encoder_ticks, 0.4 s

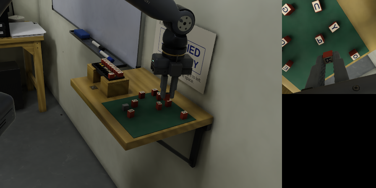R joints 66 55 65 0 60 -83, 284 -512 902, 0 0 -100, 28 -96 0, 16. Torso joints 528. Base. Camera -501 -464 1304, 88 3 -47, 9 -99 9
2802,2672,2785,2048,2734,1107,16,528,0,0,2048

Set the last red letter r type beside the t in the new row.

2750,2598,2868,2047,2727,1652,0,528,0,0,2048
